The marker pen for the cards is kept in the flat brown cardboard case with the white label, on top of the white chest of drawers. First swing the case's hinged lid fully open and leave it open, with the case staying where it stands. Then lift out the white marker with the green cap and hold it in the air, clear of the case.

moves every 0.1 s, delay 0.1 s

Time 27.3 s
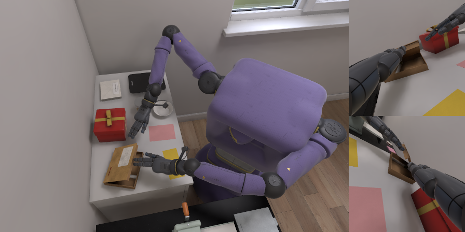C553 R470720398489597476452474416026t551588563i526629585m507629585e503646491 L484719350458585532591539515027t551412563i526370584m507370584e594684318

R511519472e474543489
R500507457e463533471
R494500450e461529461
R494496453 L502499500
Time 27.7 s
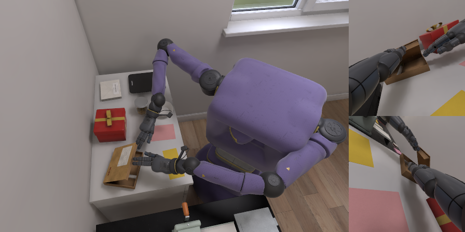C553 R474729387489596476455473415026t551588563i526629585m507629585e493663488 L483719350457585530590540514027t551412563i526370584m507370584e594684318

R495489470
R496484488500501500500
R497481496500506500500
R499482497500510500500 L504500501
